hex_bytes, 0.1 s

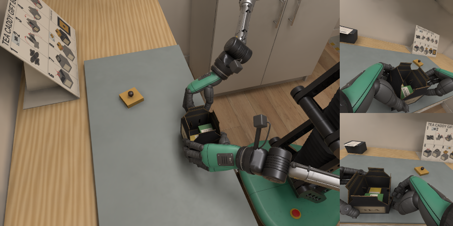R 72 681 548, -3 87 -50, -100 0 6, 11, tips 11 32 125, 21 57 126, 4 58 126, -12 59 122, -27 60 110. L 84 668 452, -20 57 80, 97 0 25, 92, tips 15 8 124, 21 -100 125, 4 -98 125, -12 -99 122, -28 -93 108. Base. Camera 742, -1 77 63, 100 2 0

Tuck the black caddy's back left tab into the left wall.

800800800800800800FFF80F8087FE80080080080080080080080080080080080080080080080080080033D800800800800800800800800800800800800800800800800800800
